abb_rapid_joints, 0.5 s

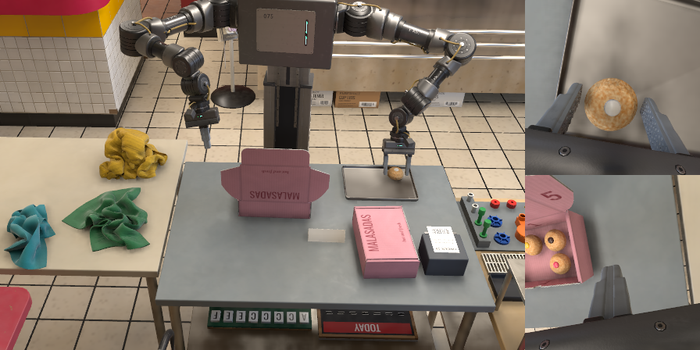R joints 94 42 -97 112 -68 -11 -27, 549 -219 992, 29 20 -94, 13 -98 -16, 0. L joints 76 75 -123 121 -29 -38 -58, 376 449 809, 36 3 -93, 9 -100 0, 69. Torso joints 780. Camera 2071 164 2092, -78 -10 -62, -13 99 0
T_ROB_R: MoveAbsJ [94.0,41.5,-97.3,112.1,-67.9,-11.0,-27.2], vmax, fine, tool0;
T_ROB_R: g_MoveTo 0.0;
T_ROB_L: MoveAbsJ [76.1,75.5,-123.3,121.3,-29.2,-38.0,-58.4], vmax, fine, tool0;
T_ROB_L: g_MoveTo 68.6;
Set_torso [780.3];

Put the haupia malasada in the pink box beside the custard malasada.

T_ROB_R: g_MoveTo 0.2;
T_ROB_L: MoveAbsJ [77.5,76.3,-122.7,122.7,-31.9,-38.0,-57.0], vmax, fine, tool0;
T_ROB_L: g_MoveTo 55.2;
